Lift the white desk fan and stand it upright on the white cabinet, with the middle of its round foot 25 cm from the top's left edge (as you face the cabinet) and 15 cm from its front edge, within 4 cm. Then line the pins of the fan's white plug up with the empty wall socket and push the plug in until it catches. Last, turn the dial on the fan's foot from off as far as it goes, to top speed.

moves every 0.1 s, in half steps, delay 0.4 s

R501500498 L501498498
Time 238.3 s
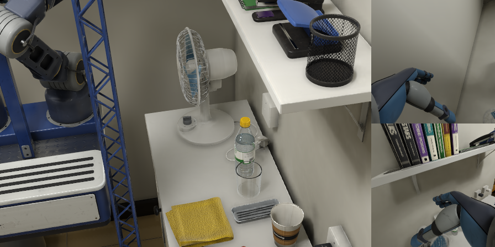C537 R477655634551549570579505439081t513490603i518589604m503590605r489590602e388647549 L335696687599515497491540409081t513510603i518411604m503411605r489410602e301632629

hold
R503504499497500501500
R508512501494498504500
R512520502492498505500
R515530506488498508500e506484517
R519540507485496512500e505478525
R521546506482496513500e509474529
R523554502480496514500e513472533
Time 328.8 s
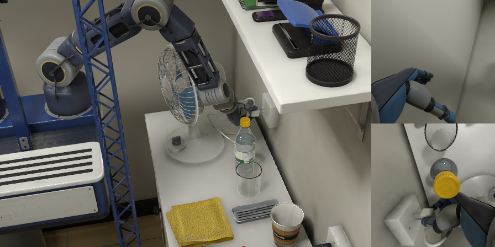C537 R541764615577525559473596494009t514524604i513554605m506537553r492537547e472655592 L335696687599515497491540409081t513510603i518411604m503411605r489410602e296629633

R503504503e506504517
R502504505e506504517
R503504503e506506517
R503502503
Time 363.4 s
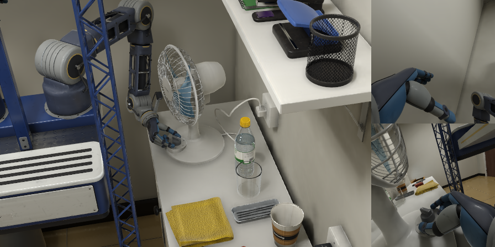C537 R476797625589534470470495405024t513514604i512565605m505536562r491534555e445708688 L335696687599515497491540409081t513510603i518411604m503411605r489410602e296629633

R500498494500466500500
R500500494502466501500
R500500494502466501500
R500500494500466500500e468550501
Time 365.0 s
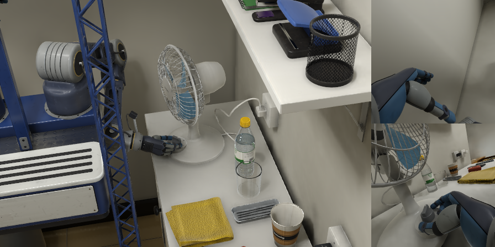C537 R476797623575535556562495421025t513514604i512565605m505537562r491534555e421746688 L335696687599515497491540409081t513510603i518411604m503411605r489410602e296629633

Rt500506500i500493500
Rt500505499i500496499
Rt500510497i501490497m500500498r500500498
Rt501516495i502484495m500500497
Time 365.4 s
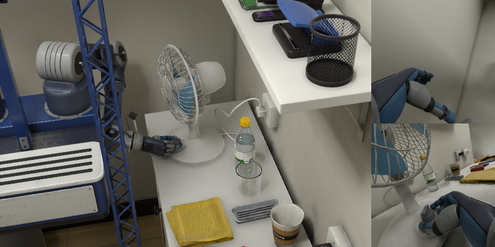C537 R476797624574535558563495422018t513518605i513560605m505537562r491534555e421748687 L335696687599515497491540409081t513510603i518411604m503411605r489410602e296629633

R499500497502502501500i502485496r500500498
R498500499500514500500t501516496i502484496m500500497r500500498
R497498501500528500500r500500498
R497498503500534500500m500500497r500500498
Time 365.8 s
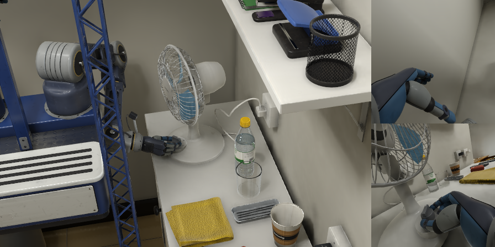C537 R476797624574535558563495422015t513521604i513559605m505537560r491534554e421748687 L335696687599515497491540409081t513510603i518411604m503411605r489410602e296629633

R499500504500534500500r500500498
R499500502500534500500
R499500502500536500500m500500498r500501498
R499500504500536500500
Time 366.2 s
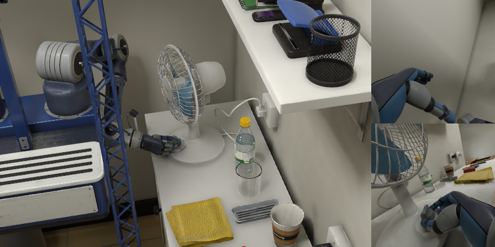C537 R476797624583535544549495413014t513521604i513558605m505537557r491534551e424738691 L335696687599515497491540409081t513510603i518411604m503411605r489410602e296629633

R500498504500534500500e534444500
R501498503500534500500t501517495m500501498r500501498
R501500503500534500500
R501500503500534500500
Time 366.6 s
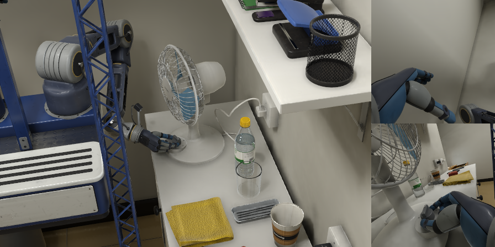C537 R476797624591535524528495404014t513520604i513558605m505537555r491535549e428729693 L335696687599515497491540409081t513510603i518411604m503411605r489410602e296629633

R501500503500534500500
R501498503500534500500
R504498501500536500500
R504498501500536500500
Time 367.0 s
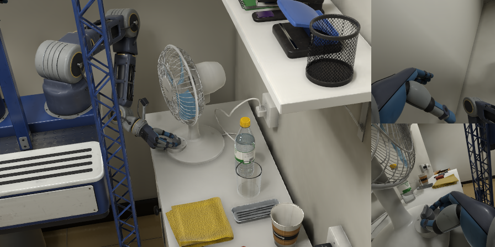C537 R476797624594535498500495400015t513520604i513557605m505538553r491536547e437715692 L335696687599515497491540409081t513510603i518411604m503411605r489410602e296629633

R504498501500534500500
R504500501501532498500
R504500500498530499500t501513497i502489497
R503498499498520499500t500504499i500496499
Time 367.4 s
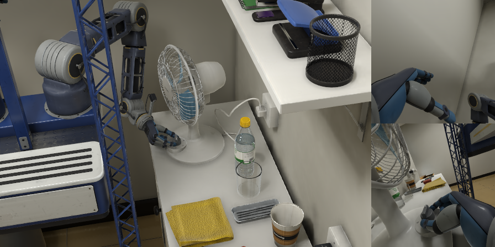C537 R476797625591535477477495403015t513520604i513557605m505538553r491536547e443710689 L335696687599515497491540409081t513510603i518411604m503411605r489410602e296629634

R501498496t500499500i500501500
Rt500497500i499503500
Rt500495500i500505500
Rt500495500i500507500m500499504r500499504
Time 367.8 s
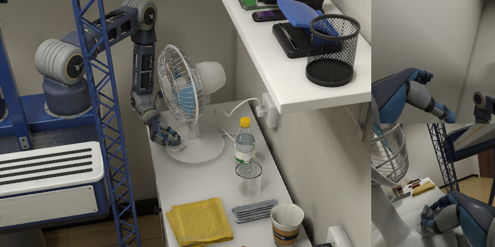C537 R476797625583535456455495411015t513520604i513558605m505538553r491536547e452705684 L335696687599515497491540409081t513510603i518411604m503411605r489410602e296629633

Rt500495500i500505500m500500505
Rt500498500m500500505r500499504
Rm500500505r500499504
Rm500499504r500499504
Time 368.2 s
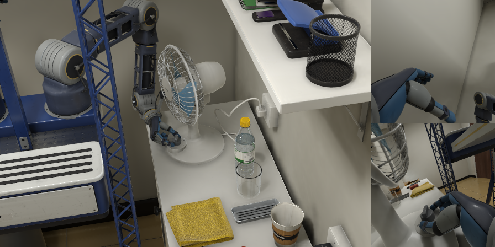C537 R476797625583534455454495411022t512515604i512562605m505538554r491536548e452706684 L335696687599515497491540409081t513510603i518411604m503411605r489410602e296629633

Rm500499504
hold
hold
hold
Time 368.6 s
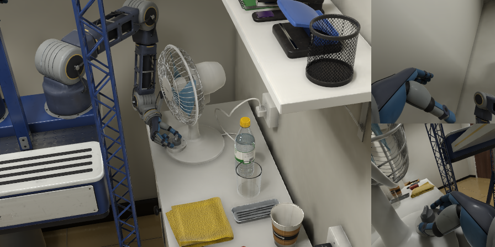C537 R476797625583534455454495411025t512513604i512565605m505537560r491534553e452706684 L335696687599515497491540409081t513510603i518411604m503411605r489410602e296629633

R485492505500498500500t500498500i500502500e496494505
R470486512500496500500t500495500i500505500e486488510
R459482519500494500500
R453478519500494500500t500495500i500505500
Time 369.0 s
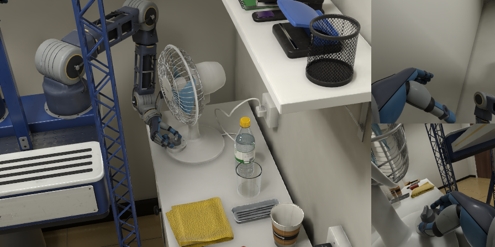C537 R476797625583534455454495411025t512513604i512565605m505536562r491534555e452706684 L335696687599515497491540409081t513510603i518411604m503411605r489410602e296629633

R447470521t500493500i500507500
R444464524500496500500t500495500i500505500
R445464522t500491500i500509500
R450468520500498500500t500495500i500504500
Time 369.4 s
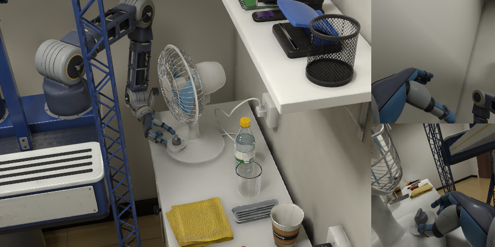C537 R468793629584534459458495410032t512509604i512570605m505536562r491534555e447703687 L335696687599515497491540409081t513510603i518411604m503411605r489410602e296629633

R461474513500498500500t500492500i500507500
R473482509500498500500t501495500
R485490505
hold
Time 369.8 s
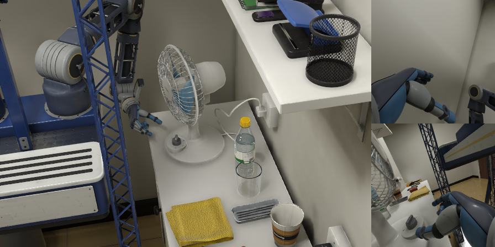C537 R456786634585534461460495409045t512500604i512579605m505536562r491534555e439696691 L335696687599515497491540409081t513510603i518411604m503411605r489410602e296629633

hold
hold
hold
hold
